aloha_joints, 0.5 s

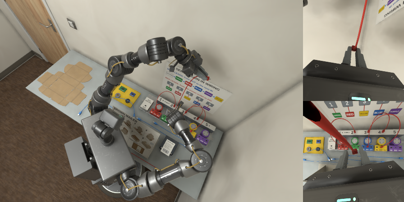R joints 115 13 -90 110 -67 -5 147, 523 35 366, 41 41 -82, 70 -71 0, 34. L joints 152 1 -104 41 -65 47 -66, 569 -10 805, 58 -58 -57, 71 71 0, 14. Torso joints 759. Base. Camera 96 -287 1404, 27 39 -88, 88 -47 6
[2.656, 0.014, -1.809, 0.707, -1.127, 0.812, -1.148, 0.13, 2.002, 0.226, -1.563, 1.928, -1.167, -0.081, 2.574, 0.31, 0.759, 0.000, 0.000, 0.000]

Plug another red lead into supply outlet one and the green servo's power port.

[2.657, 0.014, -1.809, 0.707, -1.127, 0.812, -1.148, 0.00, 2.004, 0.225, -1.563, 1.932, -1.169, -0.088, 2.576, 0.00, 0.759, 0.000, 0.000, 0.000]
